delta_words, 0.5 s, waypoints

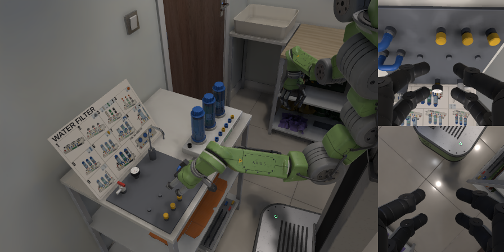R 479 913 1167, 6 97 -25, -97 -1 -24, 38, tips 18 -27 147, 18 27 146, -18 27 147, -18 -27 147. L -84 801 614, -50 81 29, -51 -1 -86, 28, tips 18 22 147, 18 -22 147, -18 -22 147, -18 22 147. Base. Camera 912, -4 66 75, 100 5 0

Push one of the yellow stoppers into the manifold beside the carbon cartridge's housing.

R left 6 down 3 away 5 tipright 1 open 1i500500500m500500500r500500500 L left 7 down 4 away 5 tipaway 0 open 1t500500500i500500500m500500500r500500500 B503500501
